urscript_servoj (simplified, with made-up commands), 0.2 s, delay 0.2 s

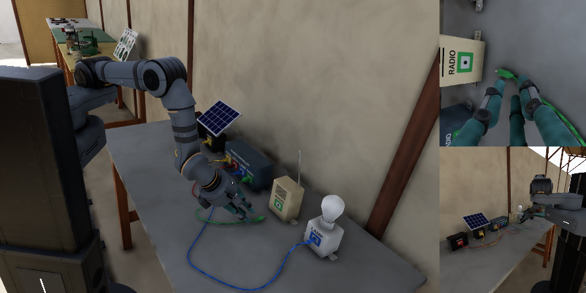R joints 19 100 72 94 97 39 42, 108 -552 39, 28 -58 -76, -94 -3 -33, 24. Torso joints 865. Base. Camera -638 -494 690, 87 6 -48, 10 -99 7
servoj([0.3321, 1.7506, 1.2484, 1.6362, 1.6917, 0.6893, 0.7386])
rq_move(207)
set_torso([0.865])
set_base([0.000, 0.000, 0.0000])

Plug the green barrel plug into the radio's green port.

servoj([0.4889, 1.6177, 1.2595, 1.5938, 1.4799, 0.7292, 0.7927])
set_base([0.000, 0.000, 0.0002])
